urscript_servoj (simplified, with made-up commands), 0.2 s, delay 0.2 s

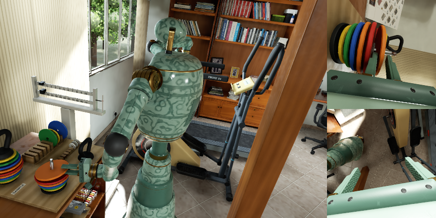R joints 101 25 72 114 34 121 -4, 86 -597 466, 0 0 -100, 0 -100 0, 110. L joints -9 59 -60 89 -44 -98 86, 297 481 131, 91 42 -1, 1 -1 100, 21. Torso joints 528. Base. Camera -352 1073 853, 29 -87 -41, -92 -37 12
right: servoj([1.7700, 0.4449, 1.2602, 1.9950, 0.6003, 2.1164, -0.0659])
right: rq_move(0)
left: servoj([-0.1638, 1.0225, -1.0493, 1.5562, -0.7707, -1.7184, 1.4935])
left: rq_move(207)
set_torso([0.528])
set_base([0.000, 0.000, 0.0000])

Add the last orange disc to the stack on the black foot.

right: servoj([1.7658, 0.4417, 1.2626, 1.9961, 0.6025, 2.1168, -0.0635])
left: servoj([-0.2619, 1.1577, -1.0753, 1.8878, -0.6418, -1.7866, 1.3858])
left: rq_move(209)
set_base([0.000, 0.000, 0.0001])
